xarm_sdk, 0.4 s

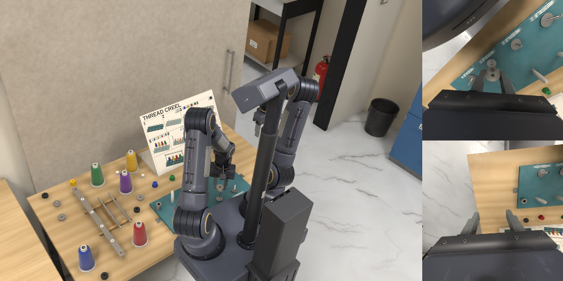R 351 -423 221, 0 0 -100, 0 100 0, 60. L 277 -118 100, 0 0 -100, 70 71 0, 33. Base. Camera -654 777 1436, 57 -51 -64, -62 -78 7
right.set_servo_cartesian([351.3, -422.8, 221.5, 179.9, -0.3, -180.0])
right.set_gripper_position(466)
left.set_servo_cartesian([276.6, -118.0, 99.6, 180.0, 0.0, 135.4])
left.set_gripper_position(253)
base.move(0.0, 0.0, 0.0)

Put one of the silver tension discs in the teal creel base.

right.set_servo_cartesian([351.1, -423.1, 221.4, 179.9, -0.2, -180.0])
left.set_servo_cartesian([275.1, -121.6, 93.0, 180.0, 0.1, 135.3])
left.set_gripper_position(144)
base.move(0.0, -0.1, 0.0)
